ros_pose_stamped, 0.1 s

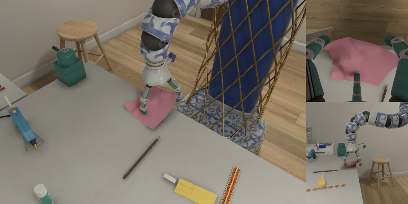R 621 -25 20, -9 -1 -100, 46 89 -5, 125, tips 0 -70 147, 60 35 146, -62 36 146. Camera 1129 370 618, -56 -46 -69, -64 77 1
pose: {position: {x: 0.6208, y: -0.0248, z: 0.0205}, orientation: {x: -0.237, y: -0.970, z: 0.015, w: 0.044}}
gripper: {position: 0.1246}
thumb: {thumb_x: 0.0000, thumb_y: -0.0697, thumb_z: 0.1466}
index: {index_x: 0.0602, index_y: 0.0347, index_z: 0.1462}
middle: {middle_x: -0.0621, middle_y: 0.0358, middle_z: 0.1464}

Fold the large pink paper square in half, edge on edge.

pose: {position: {x: 0.6267, y: -0.0245, z: 0.0214}, orientation: {x: -0.237, y: -0.969, z: 0.022, w: 0.072}}
gripper: {position: 0.1047}
thumb: {thumb_x: 0.0000, thumb_y: -0.0589, thumb_z: 0.1465}
index: {index_x: 0.0553, index_y: 0.0318, index_z: 0.1462}
middle: {middle_x: -0.0505, middle_y: 0.0291, middle_z: 0.1462}
